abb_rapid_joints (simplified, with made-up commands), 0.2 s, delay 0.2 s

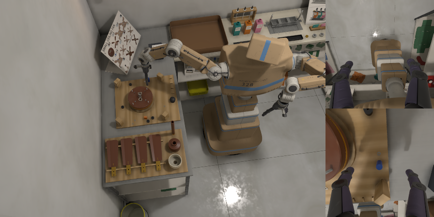R joints 42 131 -130 71 -11 50 -116, -188 -719 83, 0 0 -100, -99 14 0, 126, tips 0 -71 147, 0 72 147. L joints 125 9 -99 120 -69 26 -67, 282 92 152, 0 0 -100, 0 -100 0, 126, tips 0 75 146, 0 -74 147. Torso joints 454. Base. Camera 967 -623 1754, -46 -1 -89, 11 99 -7
T_ROB_R: MoveAbsJ [41.8,131.4,-129.7,70.8,-10.9,49.7,-115.8], v10, fine, tool0;
T_ROB_R: g_MoveTo 126.1;
T_ROB_R: Set_thumb [0.0,-71.1,147.2];
T_ROB_R: Set_index [0.0,72.3,147.4];
T_ROB_L: MoveAbsJ [124.8,9.2,-99.4,120.4,-69.3,25.9,-66.7], v10, fine, tool0;
T_ROB_L: g_MoveTo 126.1;
T_ROB_L: Set_thumb [0.0,74.6,146.0];
T_ROB_L: Set_index [0.0,-74.1,146.5];
Set_torso [453.7];
Set_base [0.0,0.0,0.0];

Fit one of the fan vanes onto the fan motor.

T_ROB_R: MoveAbsJ [40.1,132.3,-128.6,71.0,-10.8,50.9,-115.6], v50, fine, tool0;
T_ROB_R: g_MoveTo 117.2;
T_ROB_R: Set_thumb [0.0,-65.0,146.2];
T_ROB_R: Set_index [0.0,64.9,146.6];
